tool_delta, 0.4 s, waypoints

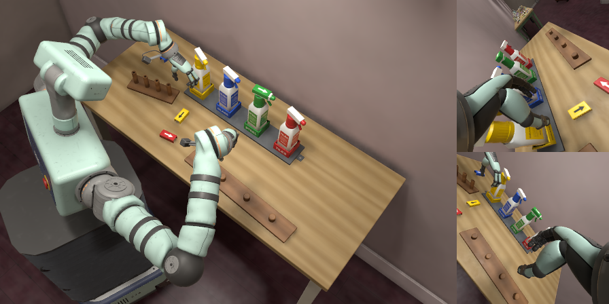R -2 1079 662, 0 100 0, 49 0 87, 40, tips 12 13 105, 20 65 106, 6 66 105. L -149 1214 1030, 0 100 0, -90 0 43, 51, tips 13 -7 105, 20 -71 105, 5 -71 105. Base. Camera 1385, 0 85 52, 100 0 0

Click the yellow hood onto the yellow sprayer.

R500500500500500500501t500500500i500500500m500500500 L528505587500500512501t499501500i500500500m500500500 B500500500
